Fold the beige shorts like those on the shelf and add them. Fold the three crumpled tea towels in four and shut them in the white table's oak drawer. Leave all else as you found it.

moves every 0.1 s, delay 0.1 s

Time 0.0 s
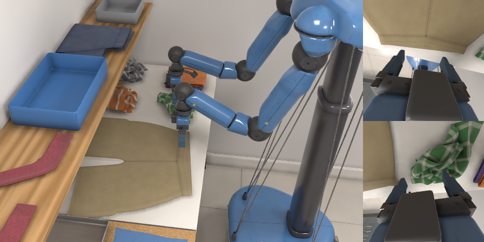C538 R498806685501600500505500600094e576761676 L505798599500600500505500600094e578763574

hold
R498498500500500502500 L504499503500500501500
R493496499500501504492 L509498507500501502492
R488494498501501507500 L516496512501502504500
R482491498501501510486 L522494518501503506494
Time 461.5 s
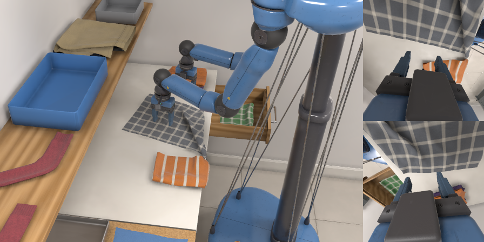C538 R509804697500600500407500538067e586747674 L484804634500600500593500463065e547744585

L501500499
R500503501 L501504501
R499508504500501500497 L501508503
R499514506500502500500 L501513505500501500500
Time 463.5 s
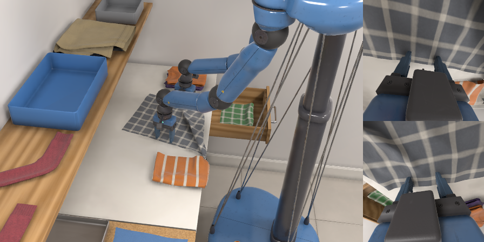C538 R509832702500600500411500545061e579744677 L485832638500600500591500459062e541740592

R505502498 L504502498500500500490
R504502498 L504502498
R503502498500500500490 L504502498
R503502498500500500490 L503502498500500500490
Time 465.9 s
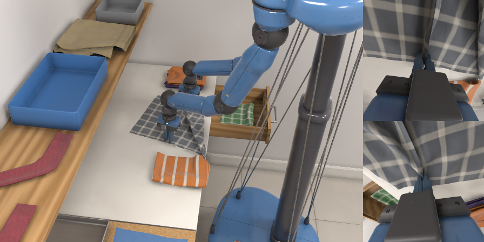C538 R514832700499600501411499545004e585746675 L490832636500600500591500459011e546742588

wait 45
R501500500 L501500499
R501497499 L501497499
R501494499499500499495 L501494499
R502491499 L501490498
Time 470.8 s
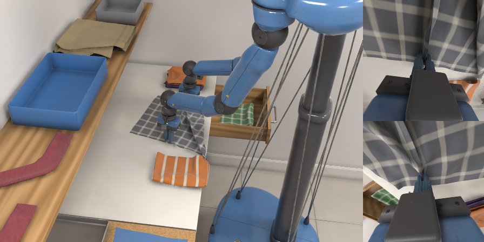C538 R514831700500600500411500545003e586746675 L491832636500600500591500459011e547743587

R502489499500500500500 L502488498
R503488499 L503489498
R502489499 L503490498
R502490499 L503490497
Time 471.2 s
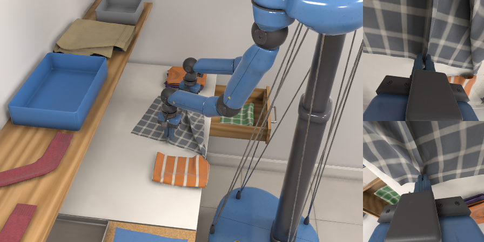C538 R515827699500600500411500545002e588747674 L491827635500600500591500459011e549744585

R501492499 L502493497
R501495500 L501495498
hold
hold
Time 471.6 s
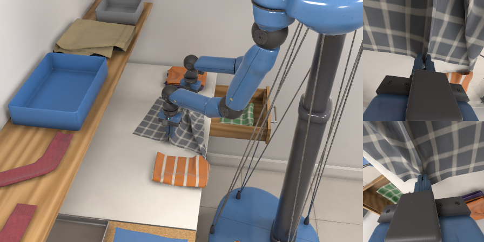C538 R515824699500600500411500545002e589747674 L492824634500600501591500459011e551745584

hold
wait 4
R501495499501498501500 L502495499500500501500
R502489498501497501500 L503489497500499501500
R504483496500495501500 L505483495500498502500
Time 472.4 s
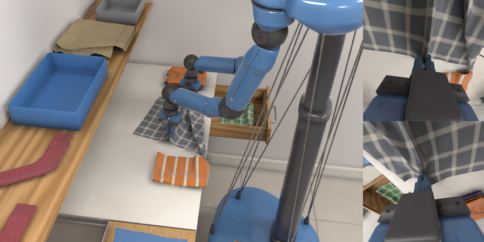C538 R515823699500600500410499544002e590747673 L492823634500600500591500459011e551745583

R506478495500494502500 L507478493501498502500
R508475494501493502500 L509475492501497502500
R509474493501492502500 L510475492501497502500
R510475493501493502500 L511476491500498502500
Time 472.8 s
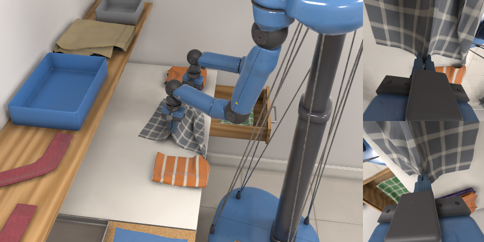C538 R518814697497600501407497536002e596748671 L495814631497600502593503463011e557747578

R510476492501495502500 L512476490500498502500
R511477492501497502500 L514476489501498502500
R513477491 L515477489501498502500
R515477490500499502500 L516477488500498502500
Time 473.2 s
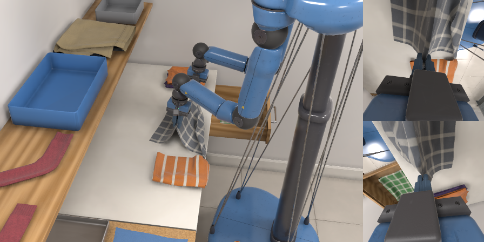C538 R523802693493600502404493528002e605749668 L501802627493600503594507466011e566749571

R516478490501499502500 L517478488500498502500
R517480491501499502500 L519480487501499502500
R517481491 L520482487501499502500
R518484491500500502500 L520484488500498502500
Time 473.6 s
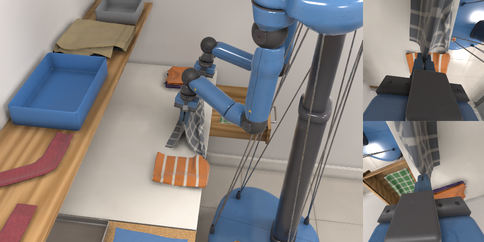C538 R530793688490599503404489527002e613749666 L509792621490599504594511468011e573749564

R518487492501500502500 L521487488500498502500
R520489492501499502500 L522489488500498502500
R521489492501499502500 L524490488500497502500
R522491493501499502500 L526491489500497501500
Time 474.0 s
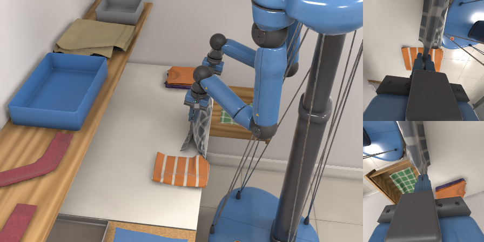C538 R538787684487599503404486526002e623747664 L519787616486599504595514471011e581748556

R523493494501498501500 L528493489500497501500
R523495494501498501500 L528495489500497502500
R523496494501499502500 L528497490500497502500
R523498495501499502500 L528499491500498502500
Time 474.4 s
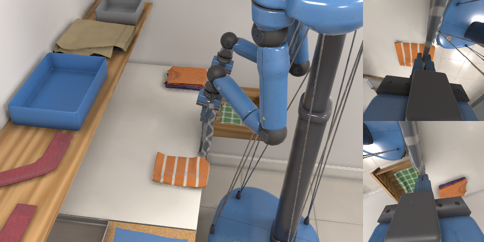C538 R548783681484599504404483524002e635744662 L531783612483599504596517476011e586745545

R523500496501498502500 L528501492500498502500
R522502497501498502500 L526501492500498502500
R520502497 L524502493500498501500
R516502498501499501500 L519502495
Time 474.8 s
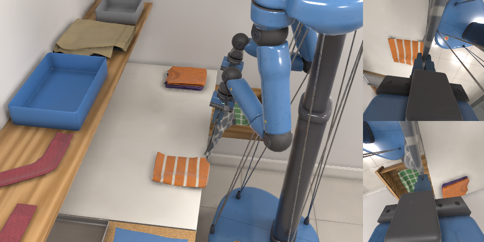C538 R558783678481598504404480521002e648739659 L543783609480598505596520479011e585742533

R511502500 L513502496500499501500
L507502498
R501501502
hold
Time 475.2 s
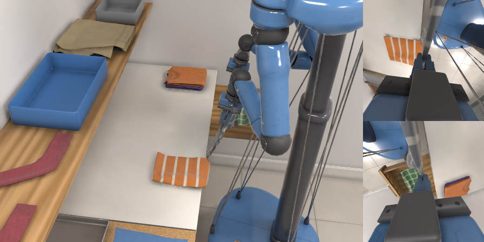C538 R562784677480598504404480520002e651736658 L547783608479598505596522480011e582741529

hold
hold
hold
hold
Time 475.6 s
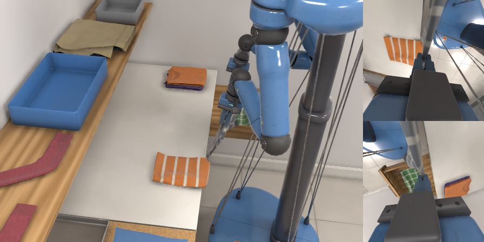C538 R562784677480598504404480520002e651736658 L547784608479598505596521480011e582741529

hold
hold
hold
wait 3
R501501501501499500500 L503501498499499500500
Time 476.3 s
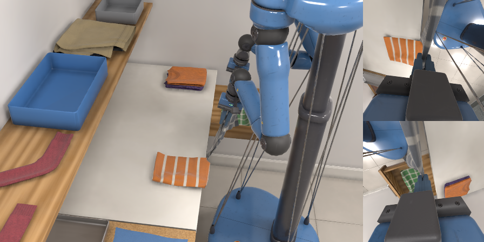C538 R562784677480598504404480520002e651736658 L547784608479598505596521480011e582741529

R502501501 L506502498
R502502501501498500500 L510504499499498500500
R501502500500497500500 L511505499499496499500
R501504500500497500500 L508507499
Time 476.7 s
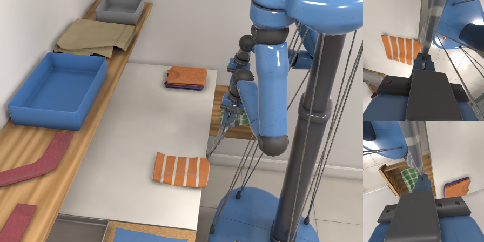C538 R563784677480598504404480517002e652736658 L551784608479598504596521483011e580740528

R500505501500498499500 L504509499500498498500
R499507501500499497500 L502511500500498497500
R498510501500499497500 L500513500499499497500
R497512501500499497500 L499515500499499497500
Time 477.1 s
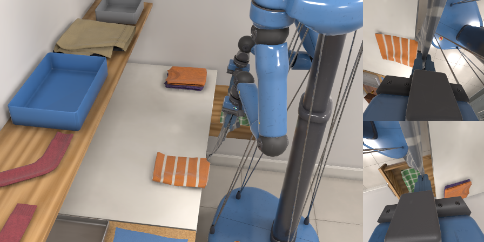C538 R563786677482598502403482515002e651736658 L552788607482598503597518486011e580740528

R496512501500499497500 L499515500
R496510502 L499513500500500498500
R497507502500500499500 L499510500
R498504501 L499506500
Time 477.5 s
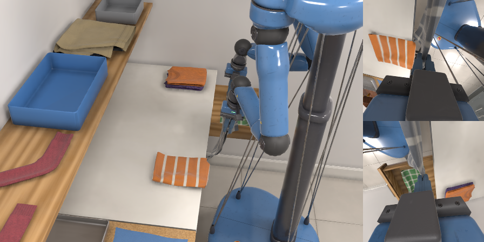C538 R561791677486599502402485513002e648738659 L552794607486599503598515487011e581741529

hold
hold
R500500501
hold
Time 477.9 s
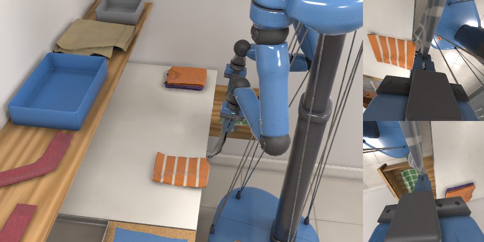C538 R561791677486599501402486514002e648739659 L552794607486599503598515487011e582741529

hold
hold
hold
hold
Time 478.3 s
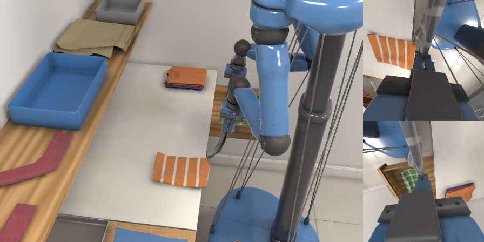C538 R561791677486599501402486514002e648738659 L552794607486599503598515487011e582741529

hold
hold
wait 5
R499502500501500499500 L500505499499500499500
R499504500 L500510499
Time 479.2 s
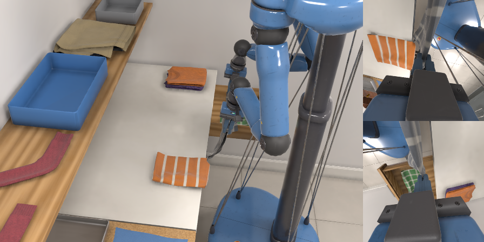C538 R561791677486599501402486514002e648738659 L552794607486599503598515487011e582741529

R498506500500500498500 L499514500500499498500
R497507500 L498517500500499498500
R496506500500499498500 L497514500499500498500
R494505501500499497500 L495510501499500498500
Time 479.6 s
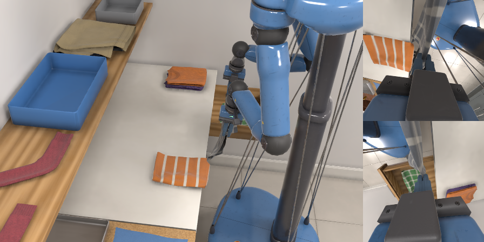C538 R560794677488599502402488514002e646739660 L551800607488599502598512487011e583741530

R490504501500500497500 L491506501500500497500
R486503502500500497500 L487504502500500497500
R483501503 L483502502499500498500
R482501503499500498500 L482501502499500498500
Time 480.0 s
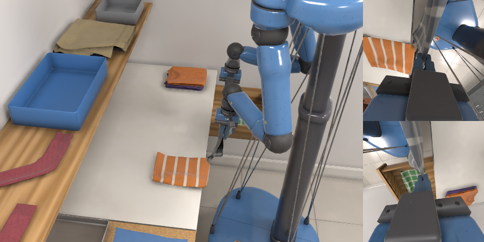C538 R555795677493600501401492513002e637743662 L547803608493600501599507487011e587743537

R485501502 L485501502
R489500501500500499500 L488500501
R495499501 L494500500500500500500
hold
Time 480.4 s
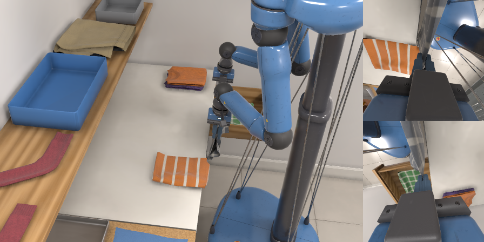C538 R549796678495600501401495513002e631745663 L541803609494600501599506487011e587744541

R500500500 L500499499
R500500500
L500500500
hold
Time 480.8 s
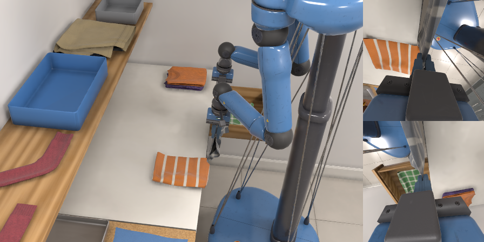C538 R549796678494600501401494513002e631745663 L541803609495600501599506487011e587744541

hold
hold
hold
hold
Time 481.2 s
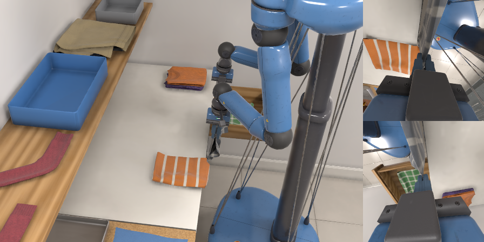C538 R549796678494600501401494513002e631745663 L541803609495600501599505487011e587744541

hold
hold
hold
hold
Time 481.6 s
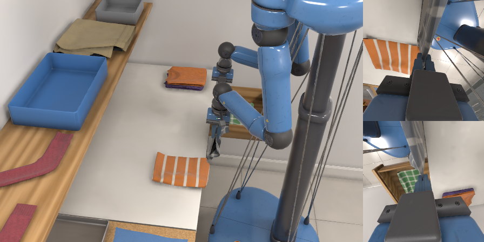C538 R549796678494600501401494513002e631745663 L541803609495600501599506487011e587744541

hold
hold
hold
hold
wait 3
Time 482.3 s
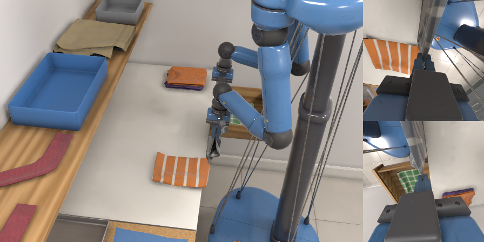C538 R549796678494600501401494513002e631745663 L541803609495600501599506487011e587744541

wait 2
R496499501500500499500 L496497500500500499500
R491498502500500498500 L491494501
R486498503500500498500 L485491502499500498500
R481498503500500497500 L480490502499500497500
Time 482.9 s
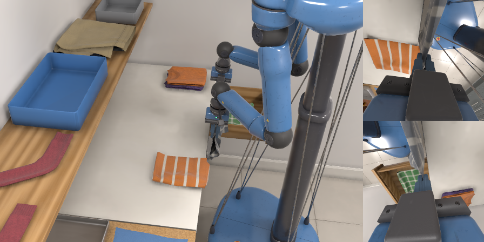C538 R547795679496600501401496513002e626747664 L538801609496600501599504487011e587745545

R477498503500500497500 L477492502499500497500
R475499504500500496500 L475495503499500497500
R474500504499500495500 L474498503499500496500
R474501504499500495500 L474499503499500495500
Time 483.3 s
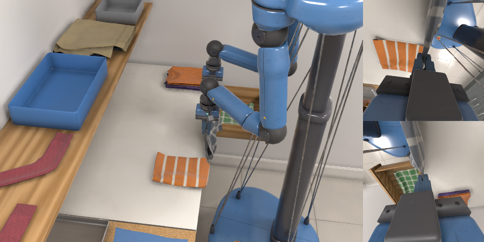C538 R538795680500600500401500513002e616748666 L529799610500600500599500487011e584747553

R474503504500500495500 L475500503499500495500
R475504503500500494500 L476501503500500495500
R477508503499500495500 L477506502500500495500
R479513503499499496500 L478511502499500496500
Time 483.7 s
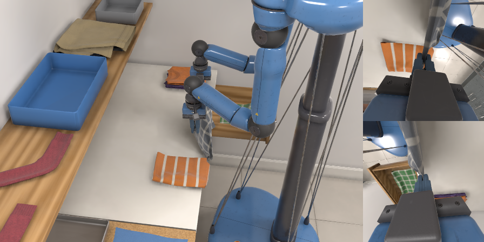C538 R525796682510599499401510513002e596748669 L517799612510600499599490487010e573749565

R480517503500499496500 L480515502499500496500
R481519503500500496500 L481518502499500496500
R481520503500500497500 L481519502500499497500
R481520503500500497500 L481518502500499498500
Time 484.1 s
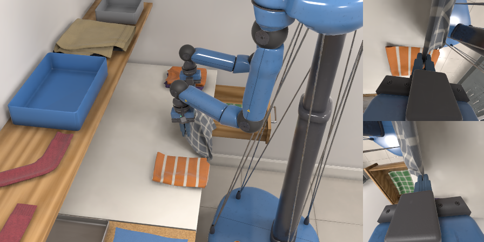C538 R516804683516599498402517512002e585746671 L508806613517599498598483488010e564748571

R482519502500500497500 L482518502499500498500
R482519503500500498500 L482518502499500498500
R482521503500500498500 L482518502500500498500
R483521503500500498500 L483518502500500498500
